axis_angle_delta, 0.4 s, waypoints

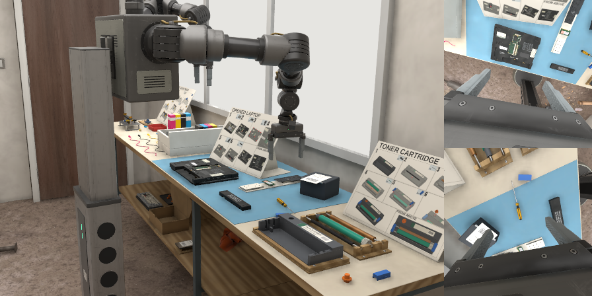R 542 -215 1005, 0 1 -100, -98 21 0, 110. L 451 292 1236, 0 0 -100, 0 -100 0, 110. Base. Camera -498 -1609 1457, 47 85 -24, 88 -48 0

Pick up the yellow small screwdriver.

right position: 0.0 0.0 -0.9; rotation: -0.43 -0.90 -0.09 0.5; gripper: 7.0
left position: 0.0 0.0 0.0; rotation: 0.38 -0.83 -0.41 0.1
base: 0.0 0.0 0.0
